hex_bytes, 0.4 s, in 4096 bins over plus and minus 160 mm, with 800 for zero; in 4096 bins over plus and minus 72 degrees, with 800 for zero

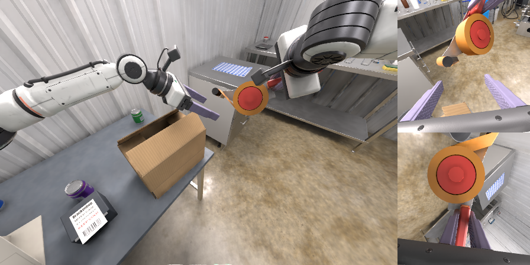R 243 190 403, 27 61 74, -24 -70 67, 22. L 34 277 396, 74 61 27, 34 -1 -94, 100. Base. Head 0 46. Camera 1365, 0 72 70, 100 0 0

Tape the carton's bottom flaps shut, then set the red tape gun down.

800800800800800800FFF8008008008008008003894798007FF800800
